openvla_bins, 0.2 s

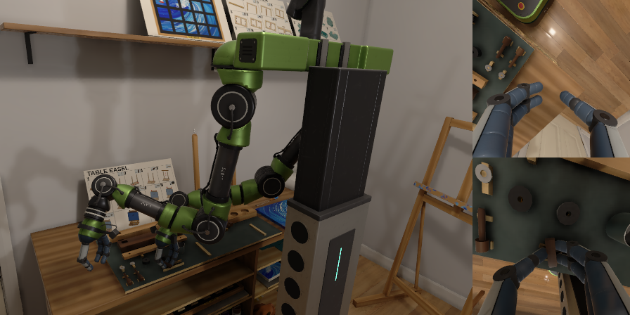R -261 396 1192, -6 96 29, 54 -21 81, 9, tips 0 -13 145, 12 13 146, -12 13 146. L -441 327 994, -6 95 29, -30 26 -92, 26, tips 0 22 145, 12 -21 146, -12 -21 147. Base. Camera 773, 6 -95 -29

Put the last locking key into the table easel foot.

128 128 128 128 128 128 0 128 125 130 128 130 129 128 130 129 128 128 128 128 128 128 53 128 128 128 128 128 128 128 128 128 128 128 128
